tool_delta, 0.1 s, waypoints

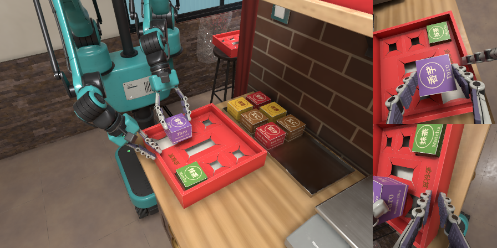R -139 596 549, 54 84 10, -74 52 -42, 16. L -61 528 624, 24 84 -48, -89 0 -46, 71. Camera 673, -3 66 75, 100 5 0

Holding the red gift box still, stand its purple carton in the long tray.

R500501500500500501498 L528471513500500500491
